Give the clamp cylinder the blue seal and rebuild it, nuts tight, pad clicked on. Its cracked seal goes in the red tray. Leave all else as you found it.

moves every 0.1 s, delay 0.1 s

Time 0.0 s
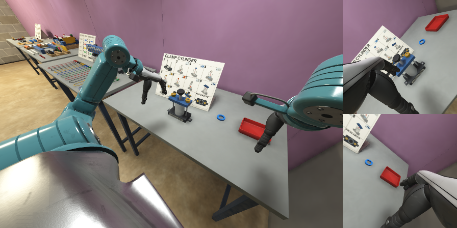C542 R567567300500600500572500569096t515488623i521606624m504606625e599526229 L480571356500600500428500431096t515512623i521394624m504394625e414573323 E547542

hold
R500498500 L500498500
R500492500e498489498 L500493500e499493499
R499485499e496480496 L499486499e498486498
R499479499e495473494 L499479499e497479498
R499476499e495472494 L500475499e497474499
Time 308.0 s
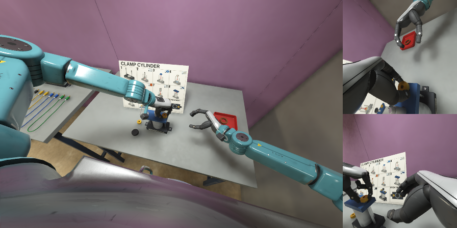C554 R525620326416550522514481597045t515517625i521577625m504577625e613582245 L490622335500600500410500456010t517471624i516435625m507455563e407537313 E514554

L500501499499512500500
L500501499499512500500
Re500500500 L499500500500512501500e520478506
L500500500501512501500
L500501500500512500500
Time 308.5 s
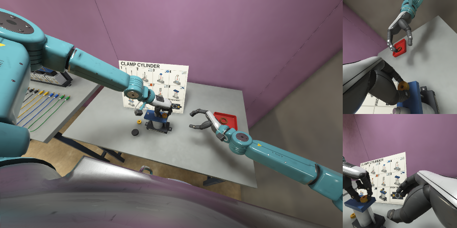C554 R525620326416550522514481597045t515517625i521577625m504577625e613582245 L490622335500600500403500477010t516470624i516435625m507455563e414527316 E514554

L501501500500517500500
L500500500500525500500e482543494
L500500500500531500500t499486496e491545495
L500500500499536500500e504539499
L499500500500544500500
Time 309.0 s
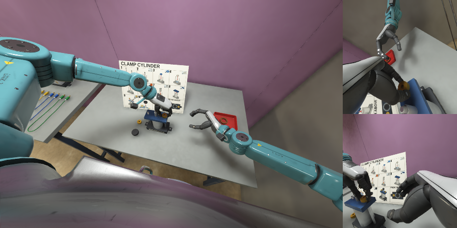C554 R525620326416550522514481597045t515517625i521577625m504577625e613582245 L490622335499600500401499514010t517471624i516435625m507455563e409542314 E514554

L500501500500552500500
L500500500500557500500e548509513
L500500500500558500500
L500500500500557500500
L500500500501557501500e553498505
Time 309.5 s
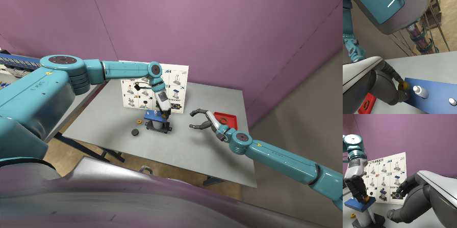C554 R525620326416550522514481597045t515517625i521577625m504577625e613581245 L490622335501600500452500588010t516471624i516435625m507455563e428551319 E514554

L500500500501557501500e550491503
L500500500501557501500
L500500500501557501500e534491498
L500500500501552501500
L500500500501533501500
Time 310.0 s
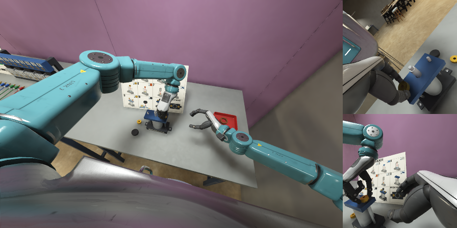C555 R525620326416550522514481597045t515517625i521577625m504577625e613581245 L490622335501600499551500586010t516471624i516436625m507455563e451549320 E514554

hold
hold
Li501514496
L499500500501498500500t500493498i501507498
L500500500501493500500t500501500i501500500
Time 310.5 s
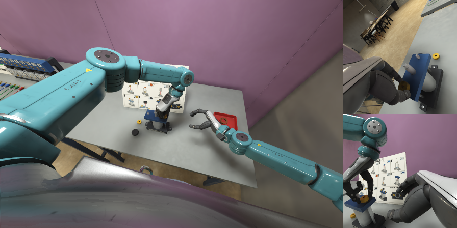C554 R525620326416550522514481597045t515517625i521577625m504577625e613582245 L490623335500600499573500568010t517471624i516436625m507455563e454548320 E514554

L500500500501475500500i500499500
L500500500500456500500t500501500i500498500e481505501
L499500501500445500500t500502500i500498500
L499500501500443500500t501503500i500497500e463503502
L499500500500443500500t501503500i500497500
